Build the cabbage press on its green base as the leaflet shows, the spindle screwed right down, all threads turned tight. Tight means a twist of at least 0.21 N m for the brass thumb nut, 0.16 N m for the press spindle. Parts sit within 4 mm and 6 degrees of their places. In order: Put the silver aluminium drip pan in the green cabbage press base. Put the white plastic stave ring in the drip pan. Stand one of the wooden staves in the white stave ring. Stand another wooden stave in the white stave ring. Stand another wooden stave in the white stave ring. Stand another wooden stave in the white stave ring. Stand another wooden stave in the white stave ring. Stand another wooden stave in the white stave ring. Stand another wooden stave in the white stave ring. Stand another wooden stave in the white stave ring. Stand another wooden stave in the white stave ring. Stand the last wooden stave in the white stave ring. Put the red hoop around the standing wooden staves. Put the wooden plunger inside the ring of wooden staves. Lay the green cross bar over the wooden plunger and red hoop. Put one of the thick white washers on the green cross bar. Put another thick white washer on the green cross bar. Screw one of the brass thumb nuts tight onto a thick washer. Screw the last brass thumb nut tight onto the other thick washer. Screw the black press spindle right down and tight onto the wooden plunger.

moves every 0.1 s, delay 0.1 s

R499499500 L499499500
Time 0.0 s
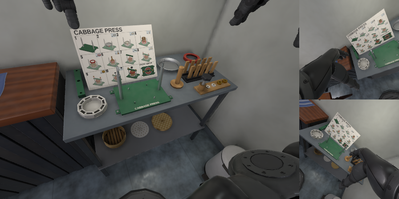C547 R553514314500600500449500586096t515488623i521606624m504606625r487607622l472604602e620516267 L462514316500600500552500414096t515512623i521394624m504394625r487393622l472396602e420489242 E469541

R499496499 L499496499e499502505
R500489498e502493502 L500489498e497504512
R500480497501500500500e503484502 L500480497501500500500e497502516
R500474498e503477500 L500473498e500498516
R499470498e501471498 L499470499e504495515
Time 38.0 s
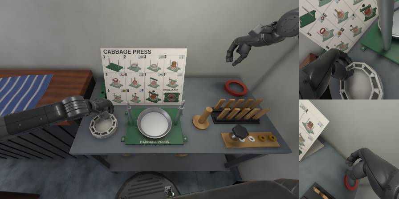C551 R590578369500600500478500598014t514532624i523562626m507561625r490540566l479540559e628546276 L445636333499600499470498405014t515467624i523438625m506438625r490460562l479461556e375569265 E491549

Lr500500497l500500498
Lm500514494l500500498
L499495499r500500497l500500498
L499486499
L499472500r500499498l500499498
L499459500e495478501
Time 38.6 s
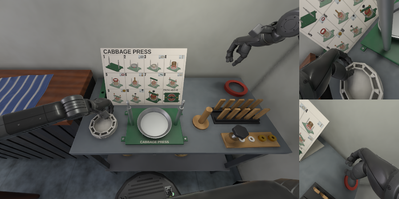C551 R590578369500600500478500598014t514532624i523562626m507561625r490540566l479540559e628546276 L445633333499600498470498404014t515467624i524438625m506438625r490460558l479460553e374567265 E491549

L500448499
L500439499r499499499l500499499
L500433499
L500430499
L503430497r500499499e501467504
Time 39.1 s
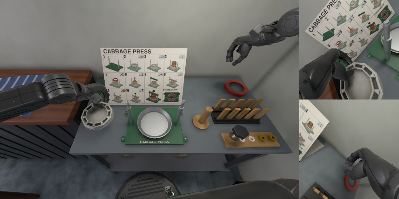C551 R590578369500600500478500598014t514532624i523562626m507561625r490540566l479540559e628546276 L445605333499600499471499404014t515467624i524438625m506438625r490458557l478458551e372554265 E491549

L509430495e506466509
L520436491e511468515
L534446485499501500500e519470523
L548462481e525474530
L558479480e535478538
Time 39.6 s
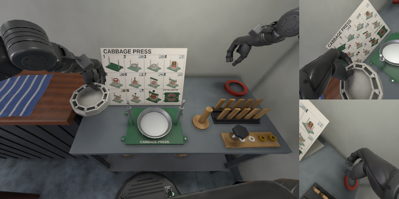C551 R590578369500600500478500598014t514532624i523562626m507561625r490540566l479540559e628546276 L455575329500600499470499405014t515467624i524438625m506438625r490458556l478458551e379539274 E491549

L565494484e544482542
L567498493
L567500504
L565501515
L559512520
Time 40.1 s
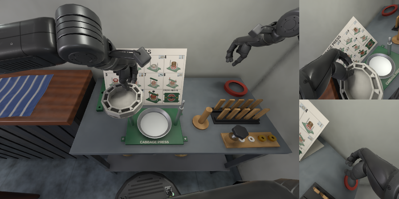C551 R590578369500600500478500598014t514532624i523562626m507561625r490540566l479540559e627546276 L487572326499600498470498405014t515467624i524438625m506438625r490458556l478458551e404533294 E491549

L551527521500500499500e551512524
Re500499500 L537545517e536521517
L522558511e523531512
L509564505e511536507
L501567501e505539504
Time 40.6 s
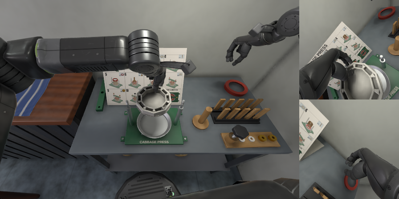C551 R589578369500600500478500598014t514532624i523562626m507561625r490540566l479540559e627545276 L507591334499600498470497405014t515467624i524438625m506438625r490458556l478458551e420543302 E491549

L499560499e502535501
L499554498e502533500
L499542498e504524500
L499531499
L499519499
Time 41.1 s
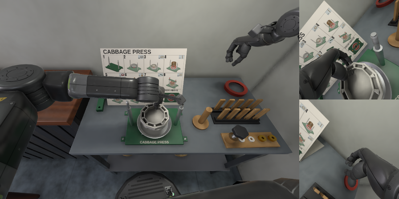C551 R590578369500600500478500598014t514532624i523562626m507561625r490540566l479540559e627545276 L508618335500600498470498405014t515467624i524438625m506438625r490458556l478458551e422557303 E491549

hold
R499498499
hold
hold
L498505499
L498511499499499500500
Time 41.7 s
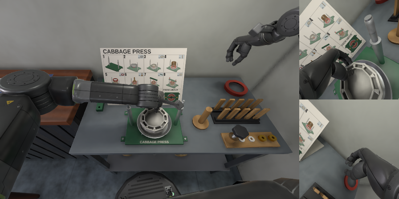C551 R590578369500600500478500598014t514532624i523562626m507561625r490540566l479540559e627545276 L508622335500600498470498405014t515467624i524438625m506438625r490458556l478458551e422559302 E491549

L498515498
L499514498
L499513498
L499511499
L499506499
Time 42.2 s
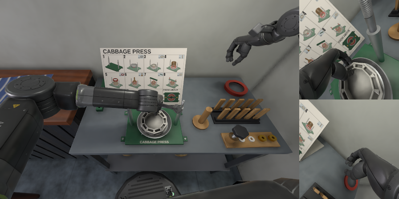C551 R590578369500600500478500598014t514532624i523562626m507561625r490540566l479540559e627545276 L507629334500600497471497404014t515467624i524438625m506438625r490458556l478458551e422564302 E491549

L499503499
hold
hold
L500499499
L501499499
hold
